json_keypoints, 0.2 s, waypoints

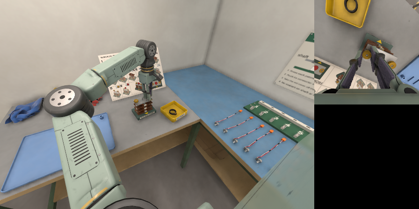R 723 -286 919, 0 0 -100, -45 89 0, 22. Base. Camera 228 -44 1318, 65 -39 -65, -52 -86 0
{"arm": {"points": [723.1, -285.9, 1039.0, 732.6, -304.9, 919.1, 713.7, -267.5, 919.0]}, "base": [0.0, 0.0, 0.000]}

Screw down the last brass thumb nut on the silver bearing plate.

{"arm": {"points": [723.2, -285.9, 1039.0, 736.0, -311.1, 919.1, 710.3, -261.3, 918.9]}, "base": [-0.4, 0.2, 0.000]}
